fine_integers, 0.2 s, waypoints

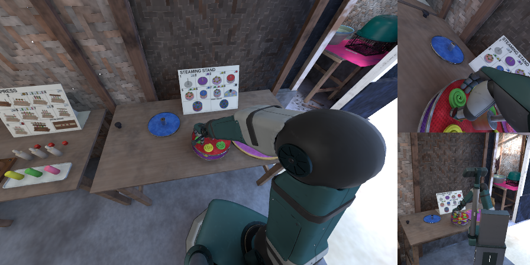R 393 373 102, 0 0 -100, 69 72 0, 51, tips 15 12 124, 21 79 125, 4 77 125. Base. Head 24 53. Camera 8 204 708, 55 25 -80, 41 -91 0
39255,37286,10219,-11655,-29162,-1,5093,1488,1218,12443,2094,7912,12524,357,7712,12514,0,0,0,4224,9214

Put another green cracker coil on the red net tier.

39254,37287,10220,-11653,-29162,-1,5353,1498,1190,12435,2086,7997,12513,362,7817,12500,0,3,-1,4219,9208
